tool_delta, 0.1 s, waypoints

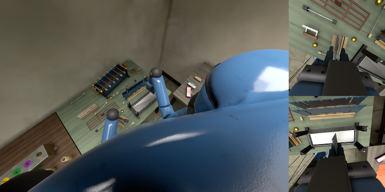R 46 704 417, -12 99 10, 68 1 73, 7. L -230 785 172, -19 98 10, 48 0 88, 24. Base. Camera 930, 0 90 43, 100 0 0

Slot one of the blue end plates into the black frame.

R493549498499499505494 L501500499 B500500500
